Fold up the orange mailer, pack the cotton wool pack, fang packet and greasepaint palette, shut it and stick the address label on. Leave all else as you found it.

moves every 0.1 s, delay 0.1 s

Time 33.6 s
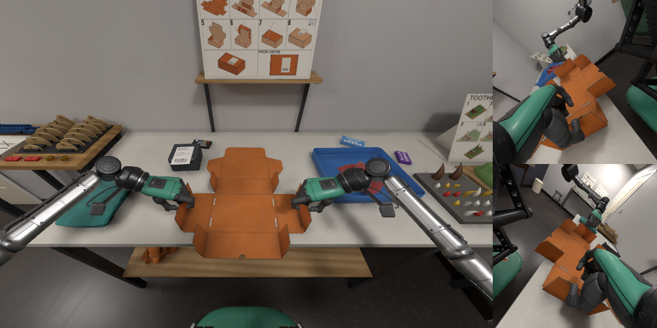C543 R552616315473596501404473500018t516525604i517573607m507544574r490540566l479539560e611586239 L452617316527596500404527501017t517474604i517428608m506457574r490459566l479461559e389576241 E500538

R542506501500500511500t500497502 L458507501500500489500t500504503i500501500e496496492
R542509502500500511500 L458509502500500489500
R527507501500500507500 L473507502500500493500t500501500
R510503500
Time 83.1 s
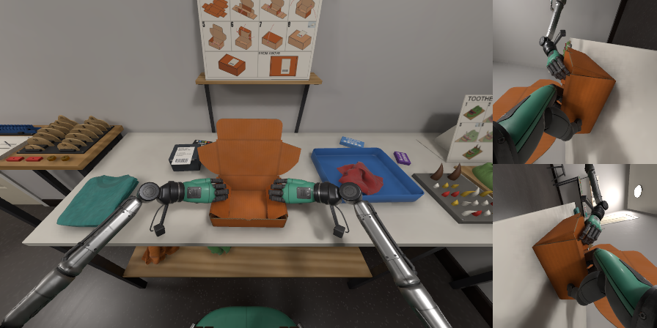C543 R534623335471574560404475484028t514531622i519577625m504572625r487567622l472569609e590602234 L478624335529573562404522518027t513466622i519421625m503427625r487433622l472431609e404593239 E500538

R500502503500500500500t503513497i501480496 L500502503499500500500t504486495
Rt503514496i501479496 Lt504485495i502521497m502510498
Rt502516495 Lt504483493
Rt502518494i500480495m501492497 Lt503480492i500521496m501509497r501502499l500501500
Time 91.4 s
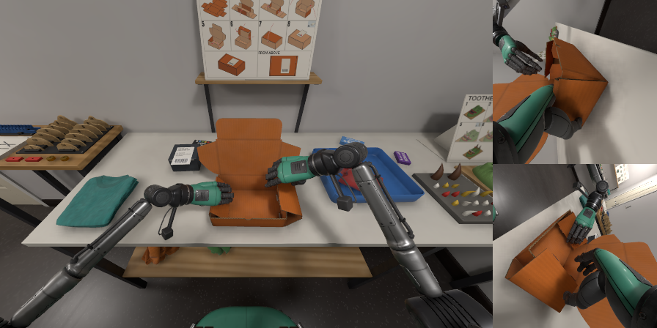C543 R534600333502588547400501502057t515518624i521602625m504578625r488576622l472576609e590598250 L478629335511578561401508508043t516464622i522403626m504408625r488412621l473411609e405594240 E500538

R478483496519504495500t501515497i499489502m500498499r500509500
R474497497523505493500t500501500i500498500m500496500r500496500l500499499 Lr500502500
R481502499517503495500t500500501i500496499m500496500r500492500l500490499
R492501500i500494498m500496500l500491499
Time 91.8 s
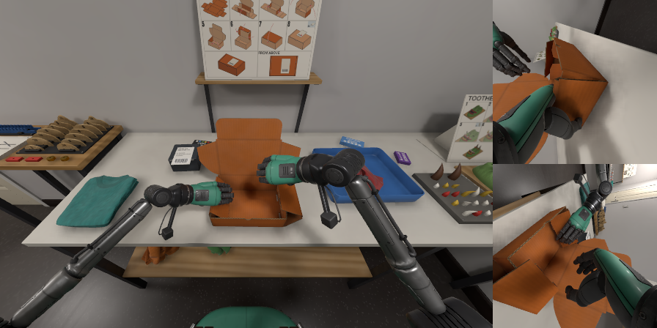C543 R526595332512572569401508509048t515523624i521597626m504574625r488577622l472579610e590600245 L478629335511578561401508508043t516464622i522403626m504408625r488413621l473411609e406594240 E500538

Ri500491499m500498500r500496500l500498500 Lr500498500
R499502502i500489500l500498500
Ri500487500
Ri500487500 Lr500502500
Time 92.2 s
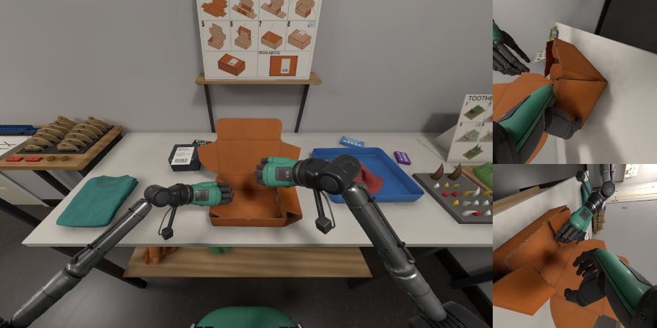C543 R526595332512571569401508509042t515521625i521583625m504572625r488573622l472575609e589600244 L478629335511578561401508508043t516464622i522403626m504408625r488411621l473411609e405594240 E500538

Rt500504499i500495500 Lr500504500
R501504503495500500500t501519495i500494499m500495499
R505511505482500500500t500500499i500497500m500500501 Lr500498500
R509517507471501500500i500496500m500501500e488494531
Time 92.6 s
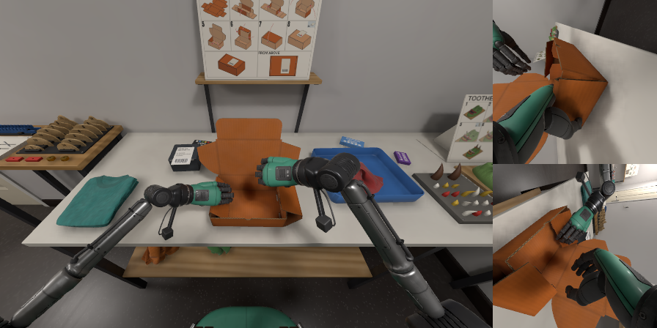C543 R527597332511578561401508508025t516532622i521573625m504570625r488573622l472575609e589599248 L478629335511578561401508508043t516464622i522403626m504408625r488414621l473411609e405594240 E500538

R510521508468501500500t499489502
R508524507471500501500t500495501i500499500m500501500
R507527506479500501500 Lr500503500
R510525504488500500500
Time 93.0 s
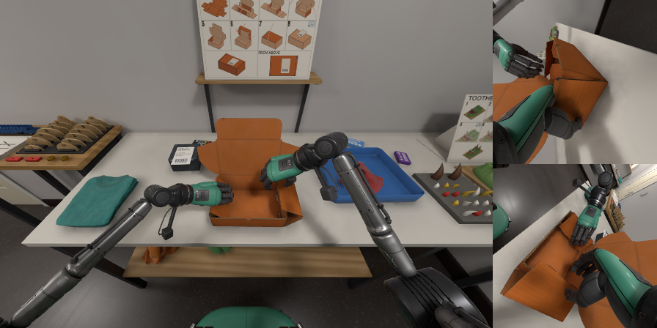C543 R531608332510596525401510504036t515521624i521572625m504572625r488573622l472575609e584597258 L478628335511578561401508508043t516464622i522403626m504408625r488412621l473411609e405594240 E500538

R518515502495500500500 Lr500501500
R528505502 Lr500497500
R535501501
R538501501
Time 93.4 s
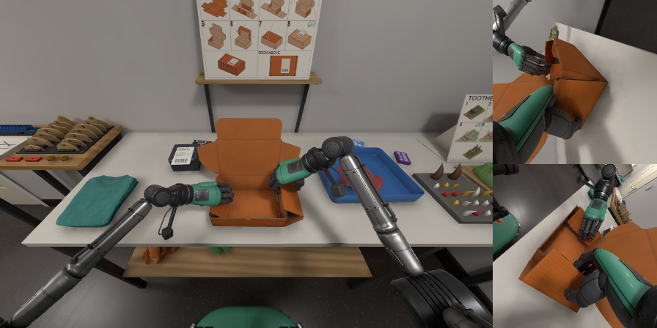C543 R542612332510597521401510504036t515521624i521572625m504572625r488573622l472575609e589596255 L478628335511578561401508508043t516464622i522403626m504408625r488412622l473411609e405594240 E500538

R538502501499500501500e515497489 Lr500503500
R536503502499499502500e512498490 Lr500505500
R532503502 Lr500503500
R523497501502500501500 Lr500497500
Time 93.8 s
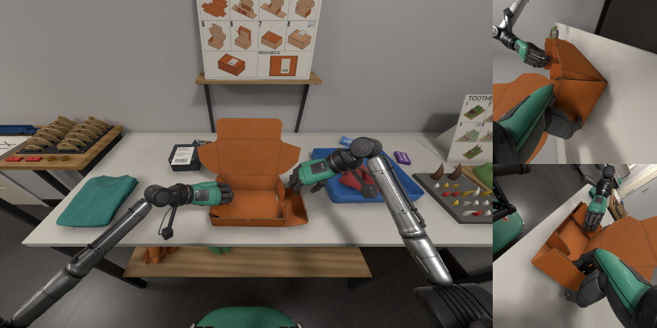C543 R557612332508598521400507503036t515521624i521572625m504572625r488573622l472575609e595594251 L478628335511578561401508508043t516464622i522403626m504408625r488415621l473411609e405594240 E500538

R506483500507500500500
R488473500513500499500t500501500r500497500l500497500
R472473499519501497500t500509499i500496500m500498500r500498500l500498500 Lr500502500
R461482499524502496500t501518496i500491498m500495498l500499500 Lr500505500
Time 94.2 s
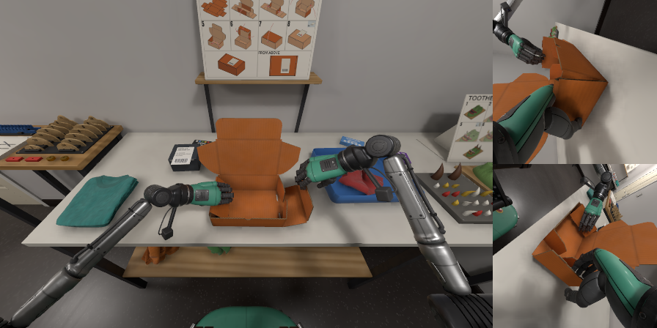C543 R554603332509592539400508505033t515523624i521571625m504572625r488571622l472573609e597595247 L478628335511578561401508508043t516464622i522403626m504408625r488412622l473411609e405594240 E500538

R455500500528503496500t502524493i500488497m500493498e486517471 Lr500503500
R457514501528503496500t500494501i500502500m500500501e483519462 Lr500497500
R468521501524501497500e486515460
R480520501518500499500i500507502m500503501e491509466
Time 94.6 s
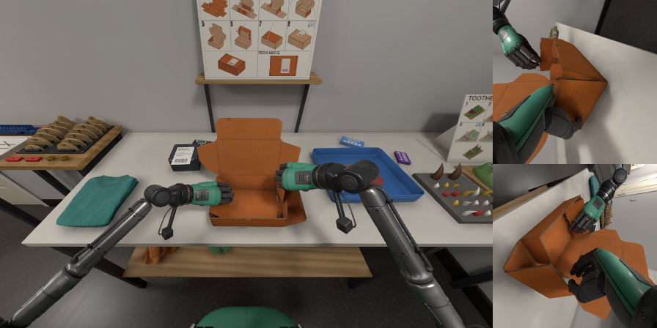C543 R538605333516570570401511512024t516530623i521568624m504569625r488571622l472573609e591602234 L478629335511578561401508508043t516464622i522403626m504408625r488412622l473411609e406594240 E500538

R491513501510500500500e496504480 Lr500503500
Lr500506500
R499502502 Lr500504500
Lr500497500
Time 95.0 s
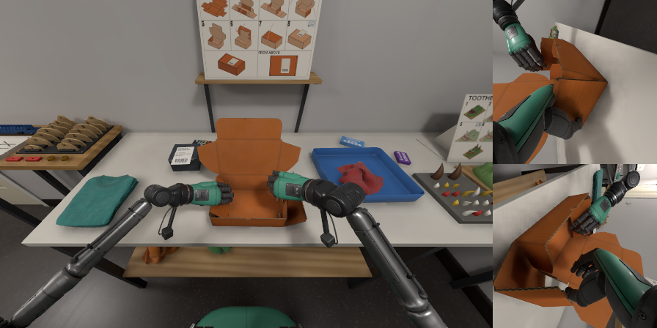C543 R536607333517563576401510514031t515524624i521570625m504570625r488571622l472573609e590603229 L478628335511578561401508508043t516464622i522403626m504408625r488415622l473411609e405594240 E500538

R499504502499501498500 Lt502480491i499516501m500509499r500497500
R498508502498505495500 Lt500496499i500503501m500502500r500499500
R497511502498509493500 Lt500501500i500499500m500499500l500499500
R497512502499510492500 Lt500501500i500499500m500499500l500498499
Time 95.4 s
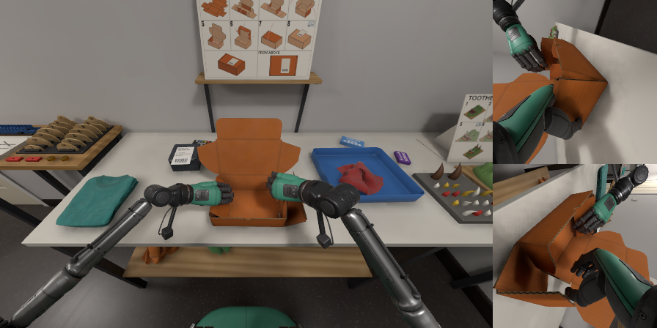C543 R536610333526563573403516520031t515524624i521570625m504570625r488571622l472573609e586604229 L478628335511578561401508508047t515466622i522401626m504407625r488413622l473410609e405594240 E500538

R497513502500509493500t500501500i500499500m500499500r500499500l500499500 Lt500501500i500500501m500499501r500499500l500498499
R498513502503505496500 Lt500502500i500500501m500498501r500497500l500496499
R499514501506501498500i501500500m499500500r500498500l500498500 Lt500504500i500499500m501497500r500496500
R499515501508500500500t500507499i500497500m500499500l500499500 Lm501497500r500498500l499497499
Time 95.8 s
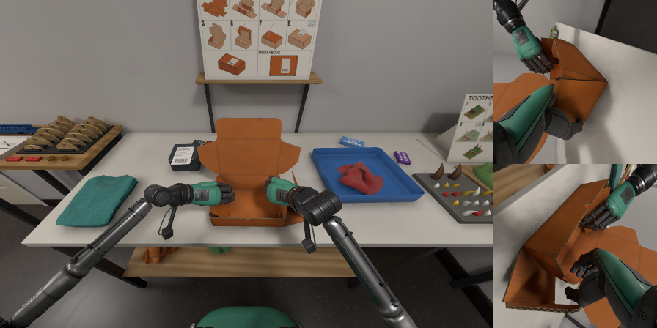C543 R535616333536558573407521529030t515524624i521569625m504569625r488570622l472572609e583606226 L478628335511578561401508508053t515468622i521397625m503404625r487411622l473408608e405594240 E500538

R499514501508498501500t500499500i500501500m500501500r500498500l500498500 Lt500502500r500501500l500501500
R499512500506494504500t500507499i499496500m500498500 Lm500501500r500503500l500503501
R500510500504490506500t500498501i500499500m500499500 Lm500503500l500503501
R501509501503489507500t500504500i500497500 Li501501500m500505500l500503501
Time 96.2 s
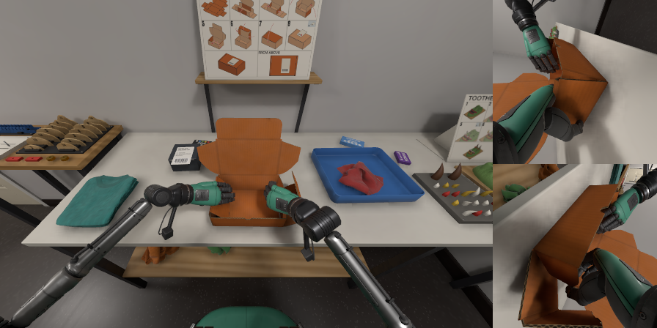C543 R535620333527552581404514523024t515529624i521567625m504568625r488568622l472570609e589603221 L478628335511578561401508508055t515470622i521397625m504403625r488412622l473410609e405594240 E500538

R501509502503491506500t501510497i500494498m500497499r500499500l500499500 Lm500504500
R500511502t501515496i500493498m500495499r500494500l500494500 Lm500504500
R498512501t501509497i500495499m500497499
R498511501t501507498i500497499m500498499 Lm500503500
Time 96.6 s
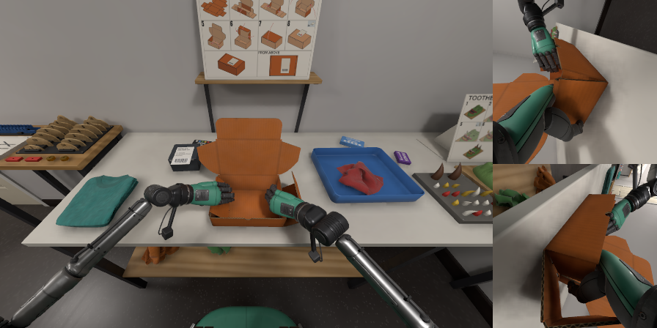C543 R535624333518551584402508515007t516540621i521560623m504564624r488563622l472565609e595600221 L478629335512578561401508508053t515470622i522399626m504406625r488413622l473412609e405594240 E500538

R498509502t500501500i500499500 Li501499500m500504500
R499507504t500501500
R500506506t500504499i500497500m500498500r500498500l500498500
R500506509t501511496i500494498m500496499
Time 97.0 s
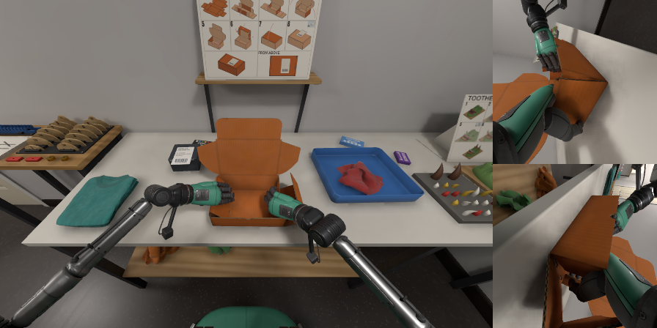C543 R534626334517552584402508515005t516542621i521559623m504563623r488562622l472564609e595600222 L478629335511578561401508508053t515470622i522398625m504406625r488413622l473412609e406594240 E500538

R500507510t502515494i500491497m500495499 Lm500504500
R500507509t502510496i500493498 Lm500504500
R500507507t501507497r500498500l500498500 Li499500500
R501507506t501503499i499495499m500499501 Li499501500
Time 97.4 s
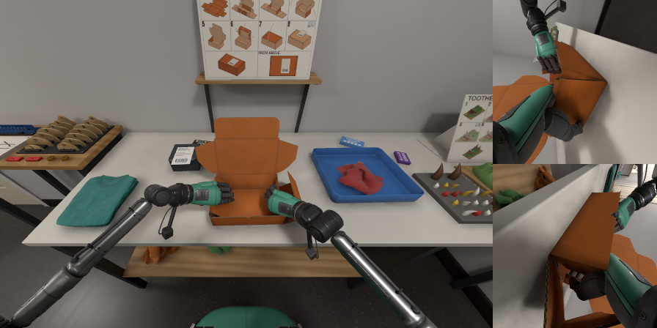C543 R534626336517552584401508515000t516544620i521558624m504560623r488560622l472562609e595601224 L478629336511578561401508508052t515470622i522398625m503408625r488413622l473412609e406594240 E500538

Rt500499501i499498500m500501501 Li499503501
R501507505501500499500t500496501i499500500m500502501 Li500503501
Rt500495502i500501501m500502501 Li500504500
R501507505t500495502i500502501m500502501 Li500504500
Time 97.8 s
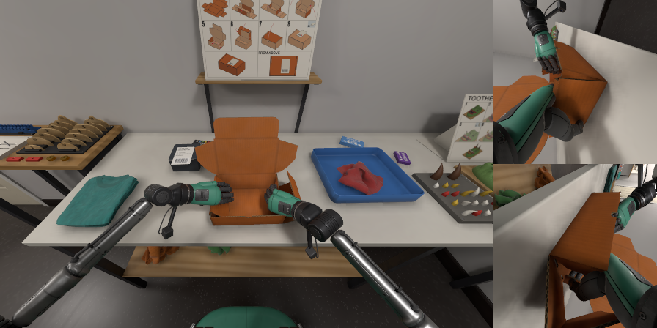C543 R534626336517552583401508515005t516540622i520558624m504561624r488558622l472560609e595600224 L478629335511579561401508508051t515470622i522401626m503408625r488413622l473412609e406594240 E500538

Rt500495502i501503501 Li500504499m501502499
Rt499492502i501503501r500504500l500505500 Li500502500
Rt499492502 Li500502500
R501504504500498500500t499493501 Lm501501500
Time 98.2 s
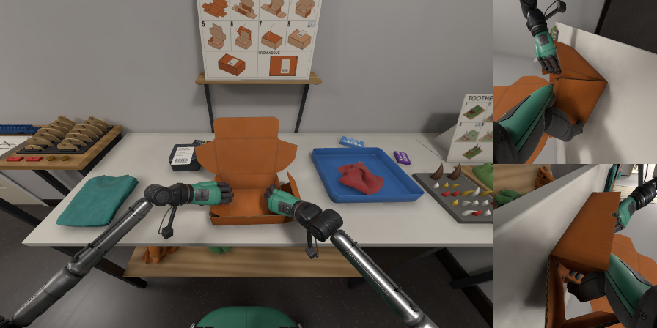C543 R534626336517552583401508515015t515532624i521562626m504562625r488561622l472564609e595601225 L478629335511579561401508508049t515470623i522403626m504409624r488413622l473412609e406594240 E500538

R500501502497496500500t500496501l500501500e509494508
R500501503494496499500r500501500 Li500502501
R500503503492497499500t501500500
R499506502494499500500t501501500 Lm500500501
